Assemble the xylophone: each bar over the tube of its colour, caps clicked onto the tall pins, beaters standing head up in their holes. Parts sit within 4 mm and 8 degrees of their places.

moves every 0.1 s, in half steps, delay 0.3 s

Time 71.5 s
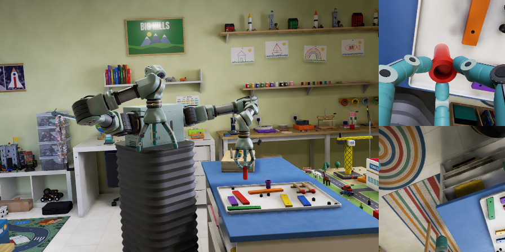C506 R465554596500600500577500564142t500418647i571541647m429541647e398517594 L567602705500600500573500432027t500523647i518490647m482490646e583529772

L526478635
L524478636
L523478637
L520478636e410580602
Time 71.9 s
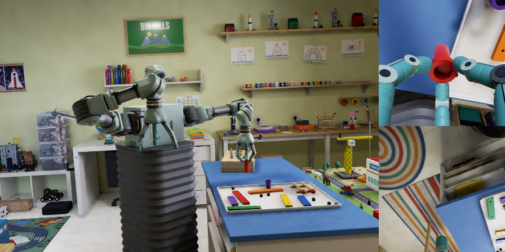C506 R465554596500600500577500564142t500418647i571541647m429541647e398517594 L573599730500600500574499432027t500523647i518490647m482490646e574536798

L520478636
L520478636501498502500
L518478637
L517476639
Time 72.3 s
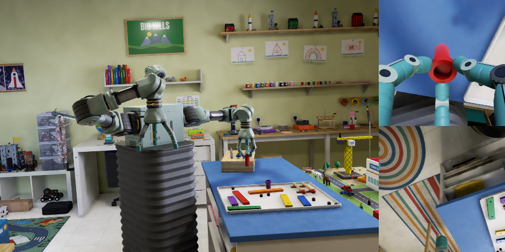C506 R465554596500600500577500564142t500418647i571541647m429541647e398517594 L576596750500600499574499432027t500523647i518490647m482490646e558550817

L514474638
L514474638
L511474637t500491496i491507496m507505497
L509476639
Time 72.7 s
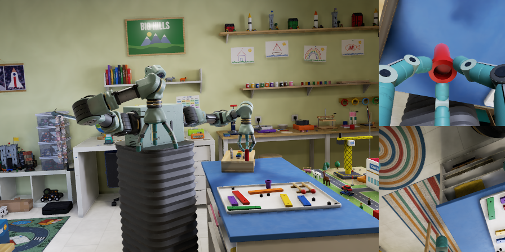C506 R465554596500600500577500564142t500418647i571541647m429541647e398517594 L580593772499600499574500433027t500523647i518490647m482490646e542553829

L507476638
L507476638
L504476638502498499500e438470523
L502476639t500494498i493505497m504503499
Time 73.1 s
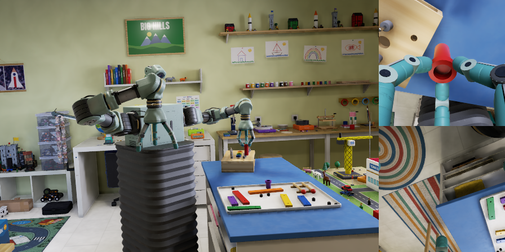C506 R465554596500600500577500564142t500418647i571541647m429541647e398517594 L582589795499600499574500433028t500523646i518489647m481490646e528548837

L499476638
L499476638m504504498
L498476636t500493497m505504497e473466506
L497474638m506504497e485468503
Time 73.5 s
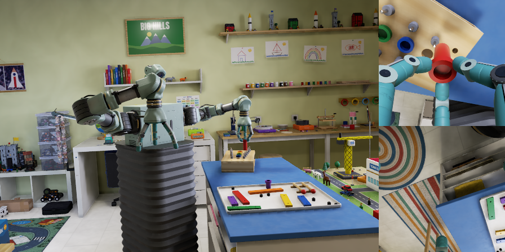C506 R465554596500600500577500564142t500418647i571541647m429541647e398517594 L583586818499600499575500434028t500523647i518489647m481489647e518543840

L495476636i493506496
L497474638t500492497i493507496
L497478638i492507496m507504497
L497484638502498499500
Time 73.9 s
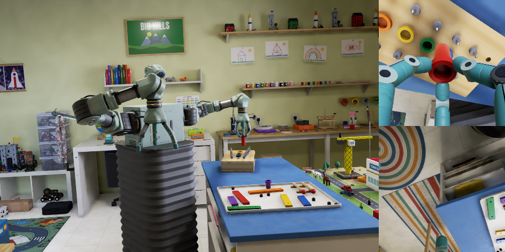C506 R465555596500600500577500564142t500418647i571541647m429541647e399518594 L583582841499600499575500434028t500523646i518489647m481490647e515537841

L496504633t500491496i492508495m508505496
L496528626
L496564602e553536486
L496590575e543558488
